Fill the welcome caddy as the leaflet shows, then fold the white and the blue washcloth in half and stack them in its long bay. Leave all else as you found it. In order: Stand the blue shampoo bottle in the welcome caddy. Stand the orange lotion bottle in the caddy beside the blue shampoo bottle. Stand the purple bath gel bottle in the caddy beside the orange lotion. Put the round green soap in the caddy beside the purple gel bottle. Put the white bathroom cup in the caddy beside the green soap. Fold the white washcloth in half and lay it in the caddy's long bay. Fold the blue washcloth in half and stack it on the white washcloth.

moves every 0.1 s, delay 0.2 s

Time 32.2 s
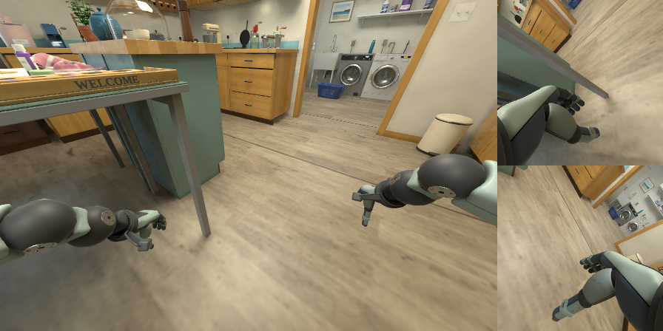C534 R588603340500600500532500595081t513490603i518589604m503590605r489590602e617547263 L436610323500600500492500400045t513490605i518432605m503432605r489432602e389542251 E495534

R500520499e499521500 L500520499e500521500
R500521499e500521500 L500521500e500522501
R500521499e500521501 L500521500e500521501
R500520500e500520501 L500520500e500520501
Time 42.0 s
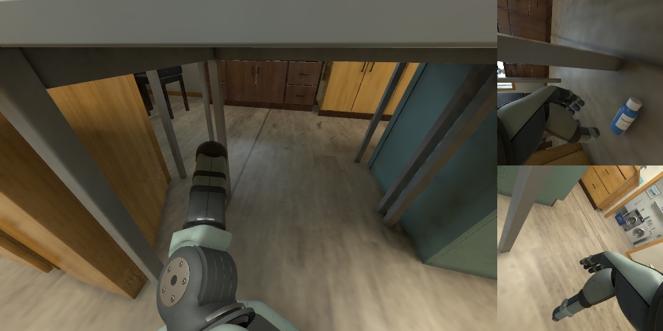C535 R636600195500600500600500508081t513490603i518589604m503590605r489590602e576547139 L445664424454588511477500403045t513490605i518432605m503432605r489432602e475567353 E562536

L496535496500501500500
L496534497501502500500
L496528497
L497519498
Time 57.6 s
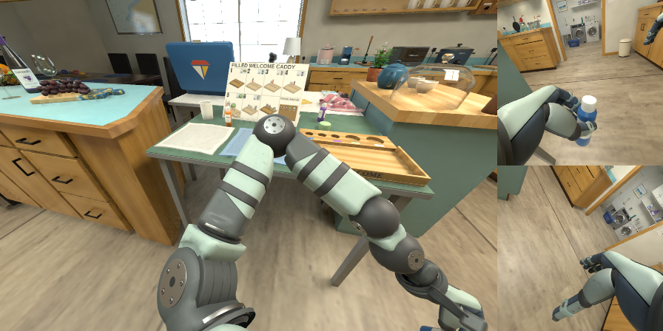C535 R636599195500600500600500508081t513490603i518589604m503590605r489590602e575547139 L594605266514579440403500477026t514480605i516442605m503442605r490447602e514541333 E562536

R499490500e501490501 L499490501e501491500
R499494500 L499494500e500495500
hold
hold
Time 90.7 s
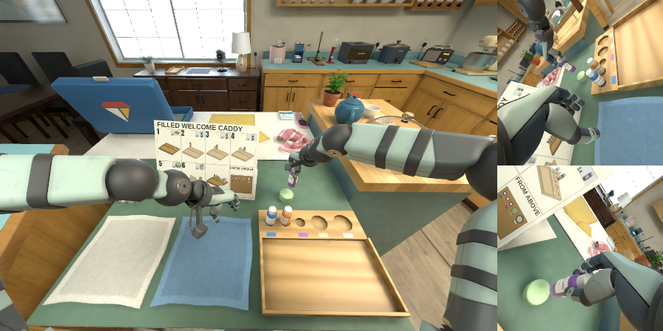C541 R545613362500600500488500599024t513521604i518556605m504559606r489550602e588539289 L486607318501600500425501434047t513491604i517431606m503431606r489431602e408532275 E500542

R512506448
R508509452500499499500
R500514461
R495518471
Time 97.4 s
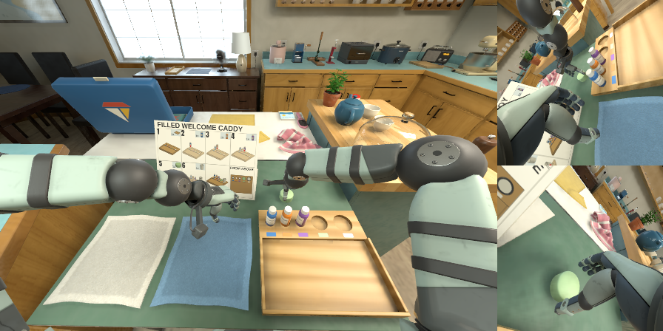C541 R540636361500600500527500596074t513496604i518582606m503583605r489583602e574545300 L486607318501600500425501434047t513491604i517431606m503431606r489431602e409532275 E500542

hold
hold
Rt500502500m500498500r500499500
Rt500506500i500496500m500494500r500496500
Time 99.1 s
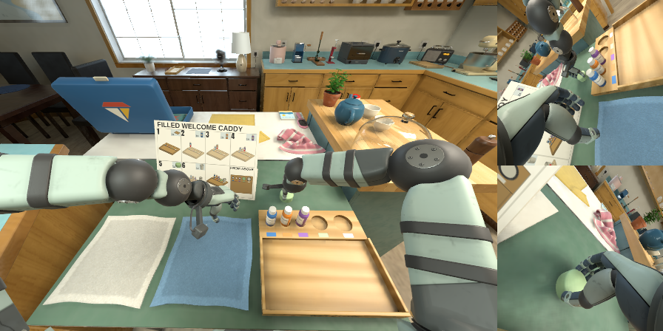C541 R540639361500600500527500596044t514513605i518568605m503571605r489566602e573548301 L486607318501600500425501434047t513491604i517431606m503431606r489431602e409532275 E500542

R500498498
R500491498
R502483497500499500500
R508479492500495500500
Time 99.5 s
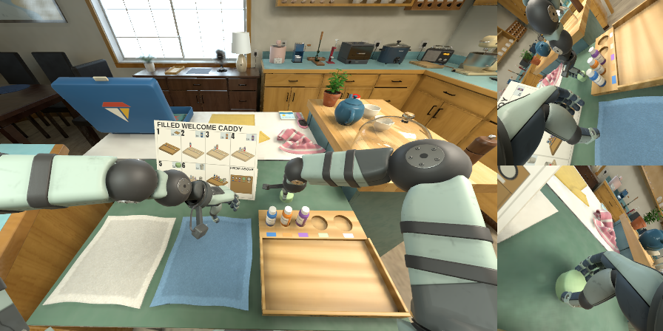C541 R540639361500600500527500596044t514512605i518566605m504570605r490565602e573548301 L486607318501600500425501434047t513491605i517431606m503431606r489431602e409532275 E500542

R516478485500491501500e531489482
R527478478500488501500e545490474
R534479473500485500500e552493467
R536484469500485500500
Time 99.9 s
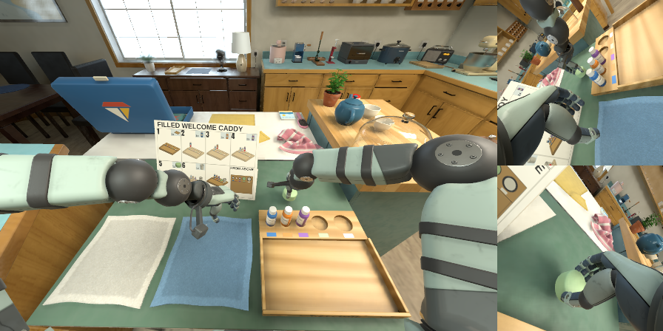C541 R543632358500600500521500598044t514512605i518566606m504570606r490564602e580543296 L486607318501600500425501434047t513491604i517431606m503431606r489431602e409532275 E500542

R536490466500487500500
R529497462500488500500
R520504459500489500500
R511509463500491500500
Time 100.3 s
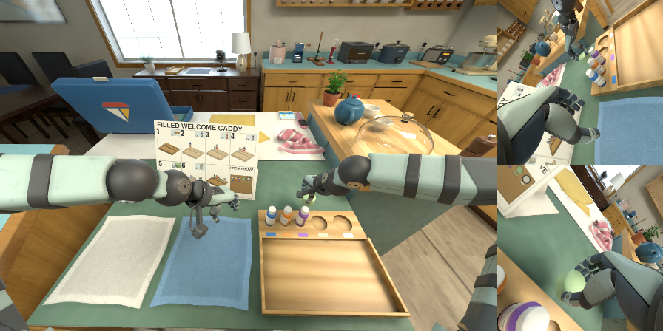C541 R557625347500600500501500600044t514512605i518566606m504570606r490564602e601542281 L486607318501600500425501434047t513491604i517431606m503431606r489431602e408532275 E500542

R505512470500494500500
R501512482
R500511492499499500500
R499507498
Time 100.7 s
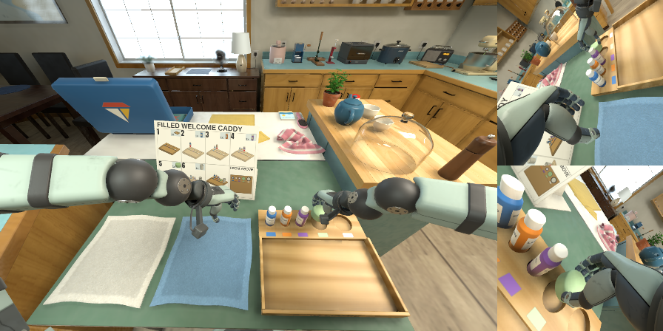C541 R563628332500600500488500599044t514512605i518566606m504570606r490564602e614548269 L486607319501600500425501434047t513491605i517431606m503431606r489431602e408532276 E500542

hold
hold
hold
hold
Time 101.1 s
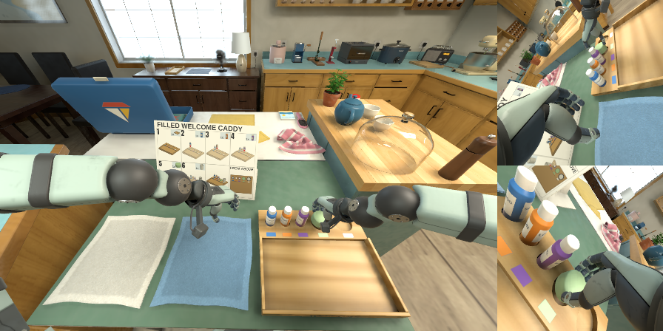C541 R563632330500600499487501599044t514512605i518566606m504570606r490564602e615550268 L486607319501600500425501434047t513491604i517431606m503431606r489431602e408532275 E500542

hold
R499499500
hold
hold
hold
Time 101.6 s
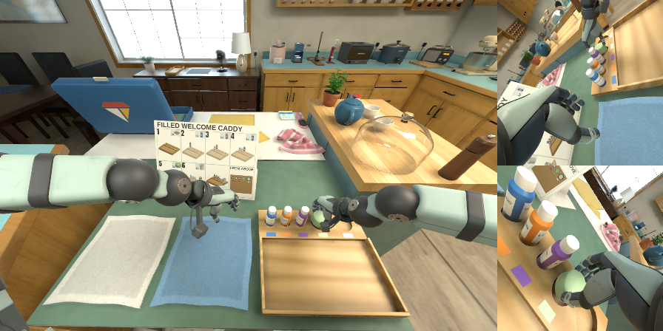C541 R563632330500600499487501599044t514512605i518566606m504570606r490564602e615549269 L486607319501600500425501434047t513491604i517431606m503431606r489431602e408532276 E500542

R500500499
R502502499
R503504499
R502505499
R500505499
R500505499
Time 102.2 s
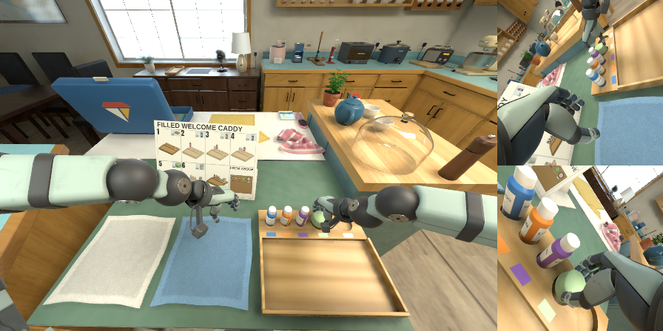C541 R564633330500600499487501599044t514512605i518566606m504570606r490564602e616550268 L486607319501600500425501434047t513491604i517431606m503431606r489431602e408532276 E500542

R500506499
R500506499
R499505499
R499504499
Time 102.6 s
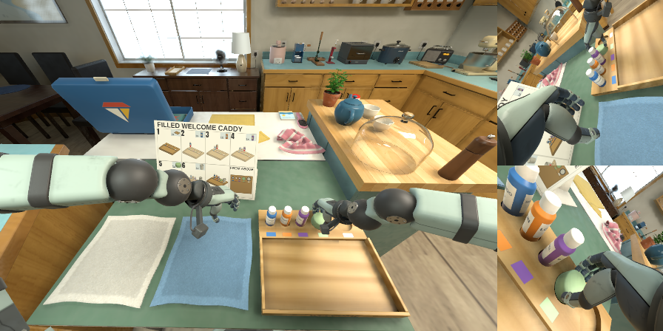C541 R564635330500600499487501599044t514512604i518566606m504570606r490564602e616552269 L486607319501600500425501434047t513491604i517431606m503431606r489431602e408532276 E500542

R499504499
R500506499t500521496i498491499m500491498r500498500
R500499500500500500500
hold
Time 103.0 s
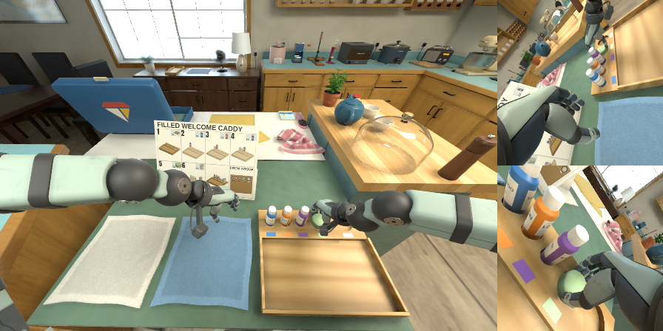C541 R564637330500600500487500599044t514511604i518566606m504570606r490564602e616552270 L486607319501600500425501434047t513491604i517431606m503431606r489431602e408532276 E500542

R500500499
R500500499
hold
hold
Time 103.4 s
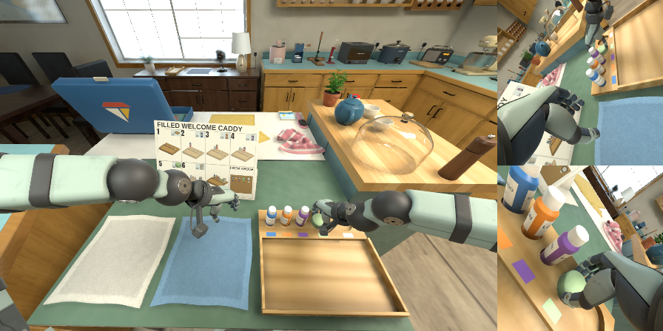C541 R564637330500600500487500599044t514511604i517566606m503569605r490563602e616552270 L486607319501600500425501434047t513491604i517431606m503431606r489431602e408532276 E500542

Rt500521496i500492498
Rt500510499i500496499m500496499r500499500
Rt500499500i500501500m500500501r500501500
R500500499m500501500
Rr500501500
Rt499500500i500501500m500501499r500502500
Rt500499500i500502500m500502500r500502500
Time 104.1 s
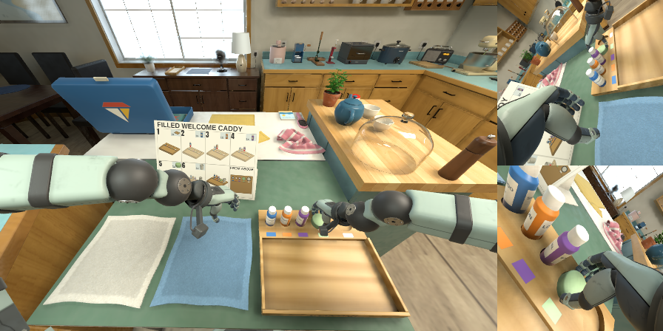C541 R564637330500600500487500599048t514509605i517567606m503570606r490564602e616552270 L486607319501600500425501434047t513491604i517431606m503431606r489431602e408532276 E500542

Rt500495500i500506500m500505500r500507500
Rt499491500i500509500m500508500r500514500
Ri500509500m500508500
Rm500504500
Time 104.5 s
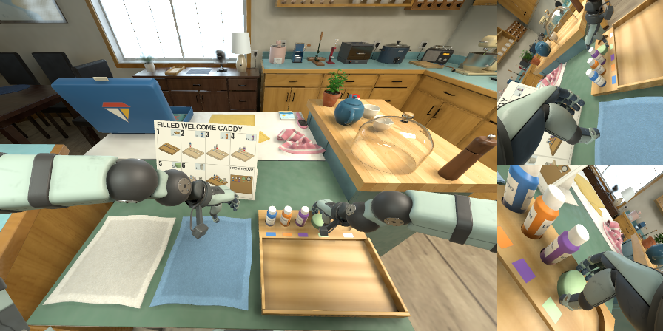C541 R564637330500600500487500599054t514506605i518571606m503574605r489569602e616552270 L486607319501600500425501434047t513491604i517431606m503431606r489431602e408532276 E500542

hold
Rm501499500
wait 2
R500486499t500501500 L487500504500497500500t500502500i500498500m501498500r500498500
R499471498 L473501511500495500500t500505500i500495500m501495500r500494500
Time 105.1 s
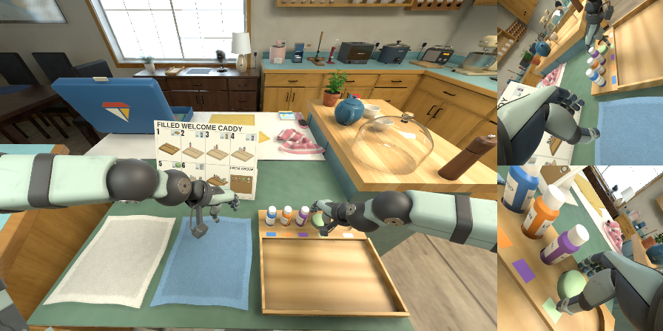C541 R564637330500600500487500599067t513499605i518579606m504579605r489579602e616552270 L486607319501600500425501434047t513491604i517431606m503431606r489431602e408532276 E500542

R492459495500503500500 L460502516500492500500t500508500i500492500m500492500r500491500
R486454492500505499500 L454503518500491500500t500510500i500490500m500490500r500489500
R483453492500507499500 L450503520500490500500t500511500i500489500m500489500r500489500
R482457492500507499500 L450503521500490500500t500512499i500489499m500488500r500489500
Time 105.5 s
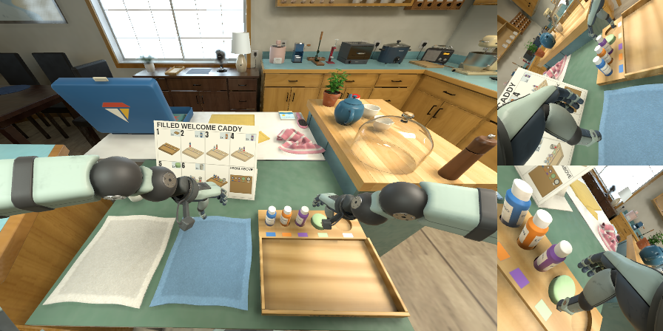C541 R562625329499600500490500599066t513500605i518579606m504579605r489579602e614547267 L474608324500600500431500428059t513496605i518425606m503425606r489424603e402535272 E500542

R486467493500506499500 L450503521500490501500t500509498i500492498m500491499r500492500
R491478495500504500500e487485498 L451503521500490501500t500505499
R496489497500502500500e495494500 L452503521500490501500e485517491
L452503521500490500500m500499500
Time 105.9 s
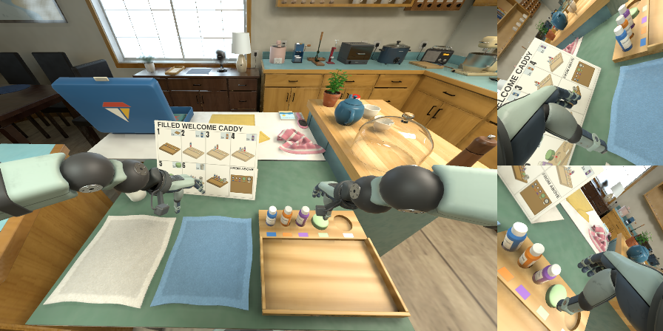C541 R556609327500600500498500600066t513500605i518579606m504579605r489579602e607533264 L454609333500600500442500419081t513509604i518413605m503412605r489411603e393542266 E500542

L452503521500490500500
L451503521500490501500
L451502521500490501500
L451502521500490501500
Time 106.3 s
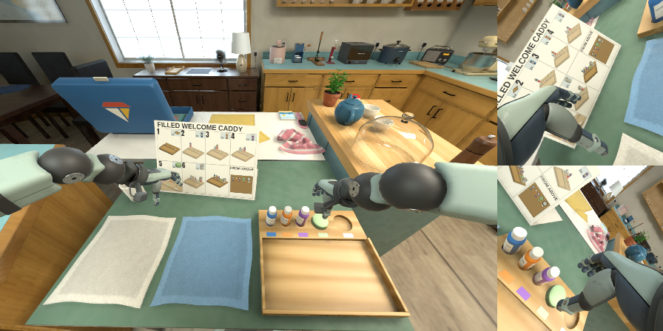C541 R555607327500600500499500600066t513500605i518579606m504579605r489579602e605531264 L434611342501600500454500411081t513510603i517414605m503410605r489410603e388548262 E500542

L452503521501490500500
L452503521501490501500
L451503521500490501500
L452502521500490501500
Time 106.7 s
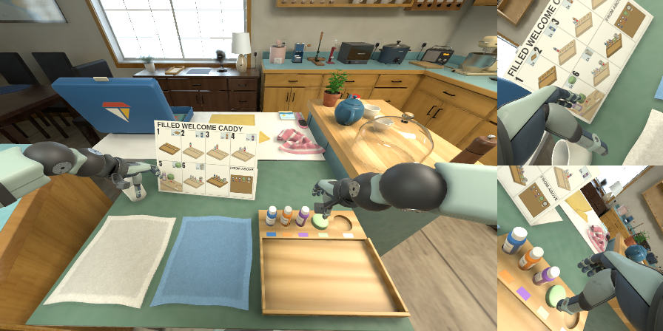C541 R555607327500600500499500600066t513500605i518579606m504579605r489579602e605531264 L413612351501600500467500406081t513510603i517414605m503410605r489410603e387550263 E500542

L454502520500490500500
L459501518500491500500
L469501513501493501500
L480500508501496501500
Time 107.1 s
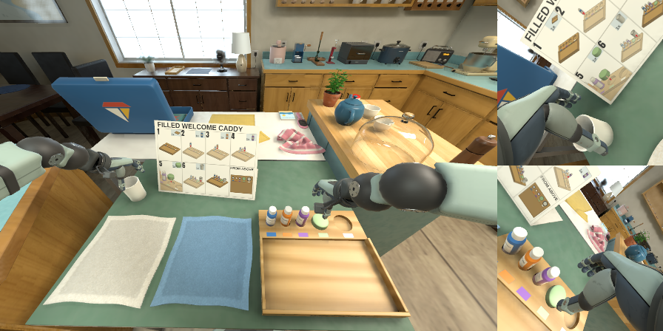C541 R555607327500600500499500600066t513500605i518579606m504579605r489579602e605531264 L393613360501600500481500402081t513510603i517414605m503410605r489410603e389551267 E500542

L490499503
L497499501500499500500
hold
hold
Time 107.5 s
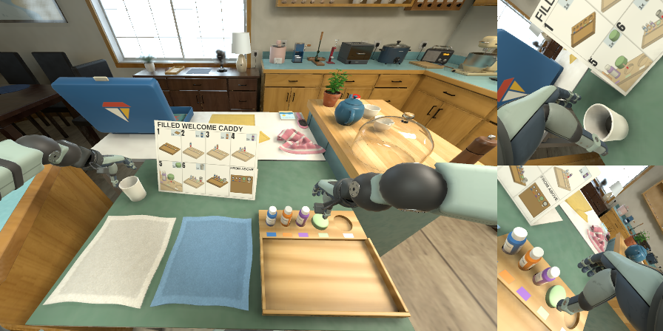C541 R555607327500600500499500600066t513500605i518579606m504579605r489579602e605531264 L385614364500600500486500401081t513510603i517414605m503410605r489410603e391552271 E500542

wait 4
R501500499
hold
hold
L503508497
L504517496
L503523496
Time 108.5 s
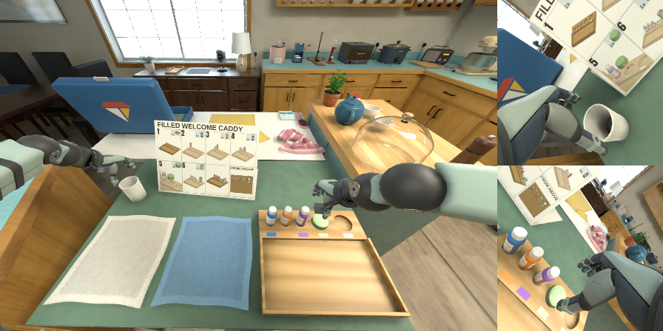C541 R555607327500600500499500600066t513500605i518579606m504579605r489579602e605531264 L385614364500600500486500401081t513510603i517414605m503410605r489410603e391552272 E500542

L502523498
L501519499
L501512499
L501505499
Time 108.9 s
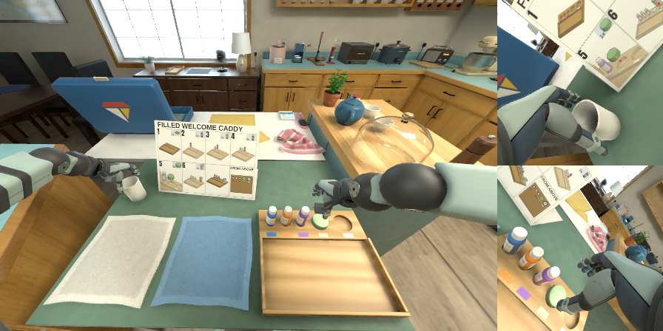C541 R555607327500600500499500600066t513500605i518579606m504579605r489579602e605531264 L387624363500600500486500401081t513510603i517414605m503410605r489410603e389555272 E500542

hold
hold
Lt500499500i501500500m500502500r501501500
Lt500495501i500504500m500506500r501505500
Lt500492501i500507500m500509500r500508500
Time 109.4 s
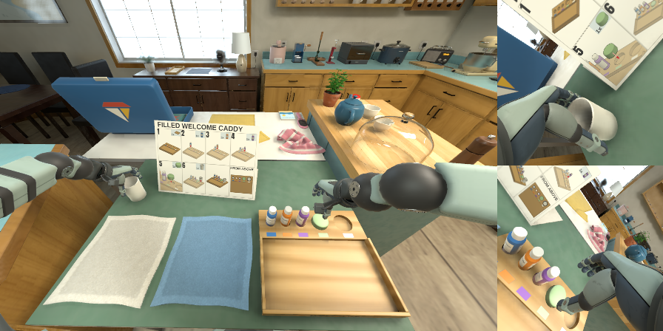C541 R555607327500600500499500600066t513500605i518579606m504579605r489579602e605531264 L386626363500600500486500401081t513510603i517414605m503410605r489410603e389557272 E500542

Lt500490501i500508499m500511500r500510499
Lt500489500m500511500r500510499
Lt500489500i500505499m500511500r500511500
Lt500498500i500504500m500505500r500505500
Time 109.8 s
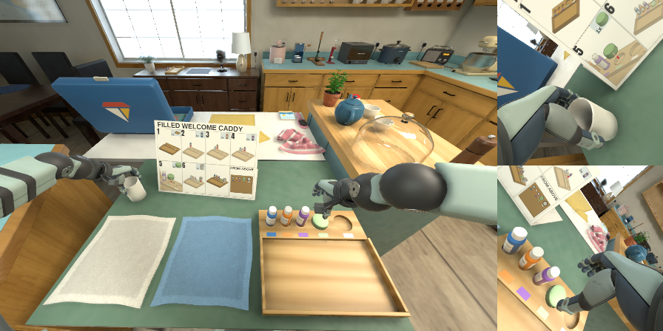C541 R555607327500600500499500600066t513500605i518579606m504579605r489579602e605531264 L386626363500600500486500401066t513501605i518424606m503421605r490420602e389557272 E500542

Lt500502500i500501500m500499500r500505500
Lt500490500i500504500m500502500r500503500
Lt500480500i500507500m500504500r500503500
Lt500475498i500510500m500507500r500503500
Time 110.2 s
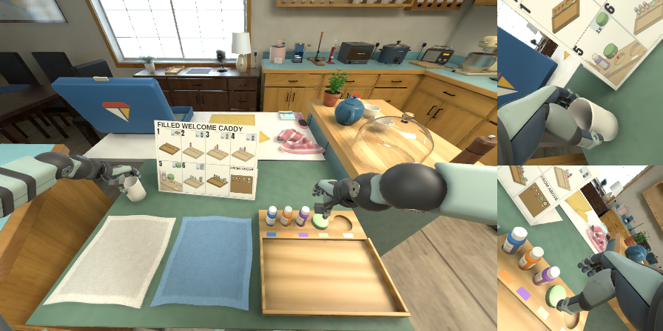C541 R555607327500600500499500600066t513500605i518579606m504579605r489579602e605531264 L387626363500600500486500401062t513500604i518426605m503424605r490428602e389557272 E500542

Li500511500
Lm500508499
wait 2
L501491498e500500500
L502482497e500496497
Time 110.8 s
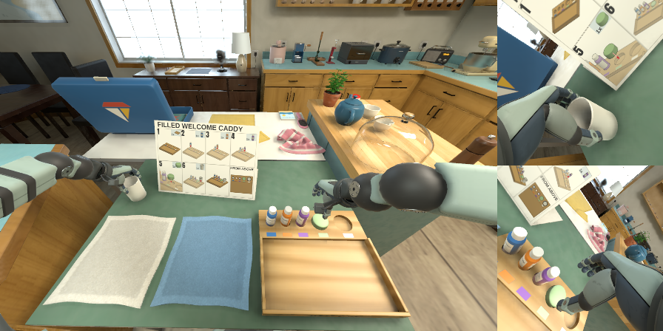C541 R555607327500600500499500600066t513500605i518579606m504579605r489579602e605531264 L387626363500600500486500401058t514496605i518426605m503424605r489428602e389557272 E500542

L506476492500499501500
L511475486500497501500
L518475477500496500500
L522475471500494500500
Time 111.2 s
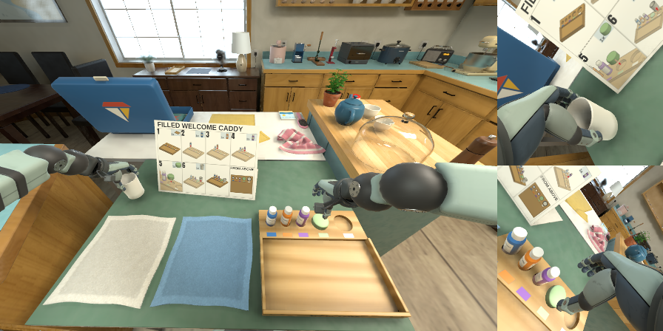C541 R555607327500600500499500600066t513500605i518579606m504579605r489579602e605531263 L388619361499600500487500401058t514496604i518426605m503424605r489428602e389555270 E500542

L523478470500494500500
L521482473500495500500
L517487479500497500500
L511492486500498500500t498479498m501508499r501504500
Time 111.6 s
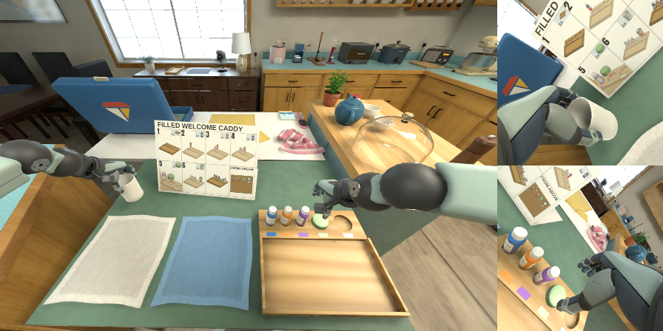C541 R555607327500600500499500600066t513500605i518579606m504579605r489579602e605531264 L396610350500600500495500400058t514496604i518426605m503424605r489428602e385552260 E500542

L506496493
L502498497499499500500
hold
hold
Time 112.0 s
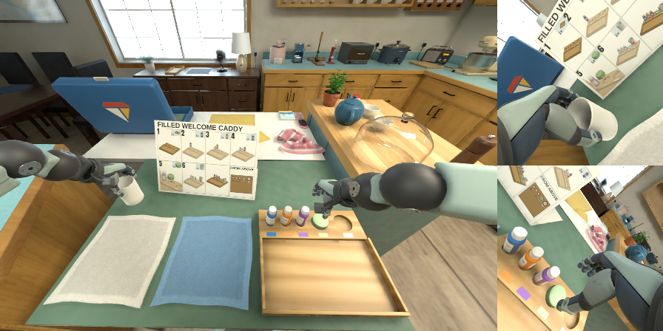C541 R555607327500600500499500600066t513500605i518579606m504579605r489579602e605531264 L400607345500600500498500400058t513496604i518427605m504424605r490428602e383552255 E500542

hold
hold
hold
L502498499t501478498i498511499
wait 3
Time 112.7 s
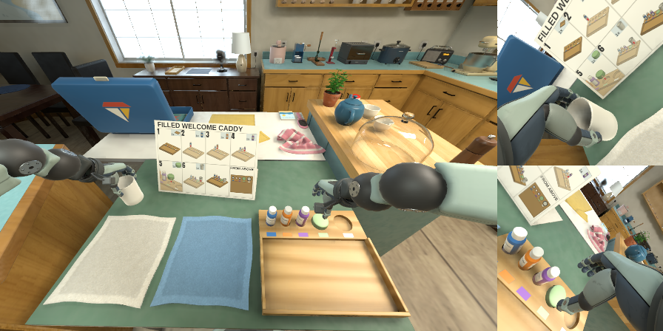C541 R555607327500600500499500600066t513500605i518579606m504579605r489579602e605531264 L400607345500600500499500400058t512496604i518427605m504424605r490428602e384551255 E500542

B500500499
B497497492
B492492480
B485485465
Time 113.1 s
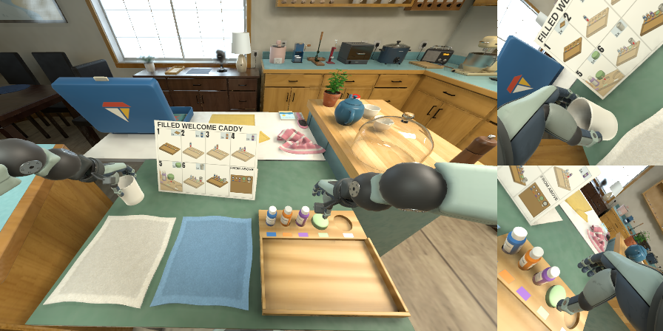C541 R555607327500600500499500600066t513500605i518579606m504579605r489579602e605531264 L400607345500600500499500400058t513496604i517427605m503424605r490428602e384551255 E500542

B479480450
B474476439
B471473431
B468471426
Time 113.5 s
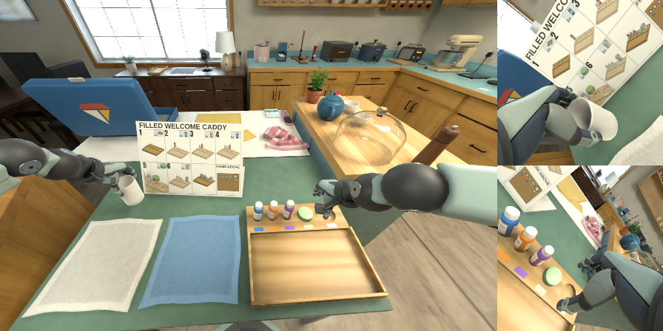C542 R556607326500600500499500600066t513500605i518579606m504579605r489579602e607532262 L401607345500600500499500400058t513496604i517427605m503424605r490428602e385551254 E500542

B467470423
B468471426
B470473429
B473476437
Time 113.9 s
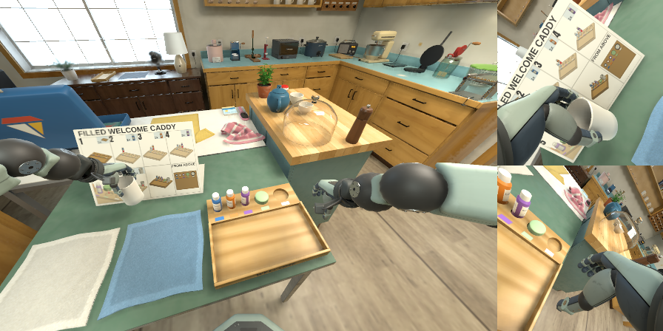C541 R555607326500600500499500600066t513500605i518579606m504579605r489579602e605531263 L400607345500600500499500400058t513496604i517427605m503424605r490428602e384551255 E500542

B478480448
B484485462
B490490476
B496496490
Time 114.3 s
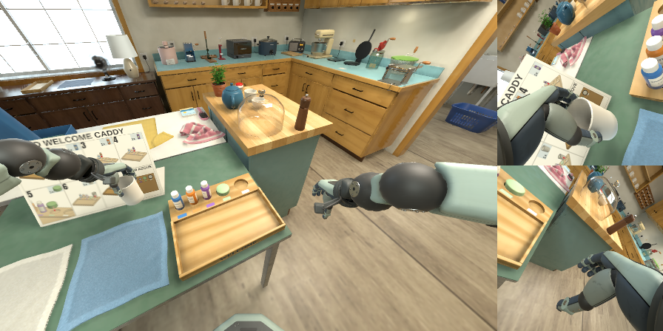C541 R555607327500600500499500600066t513500605i518579606m504579605r489579602e604532264 L400607346499600500499500400058t513496604i517427605m503424605r490428602e383551256 E500542

hold
hold
hold
hold
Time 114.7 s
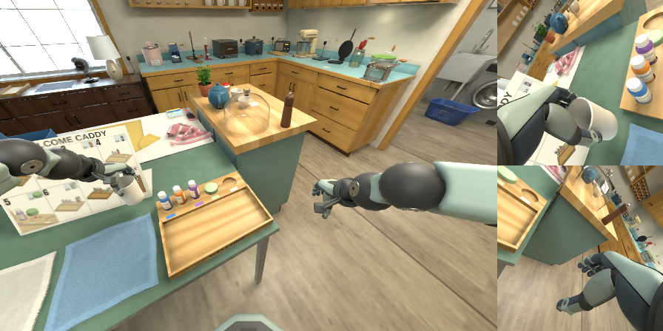C541 R555607327500600500499500600066t513500605i518579606m504579605r489579602e605532264 L400607346499600500499500400058t513496604i517427605m503424605r490428602e383551256 E500542

hold
hold
hold
L502499501
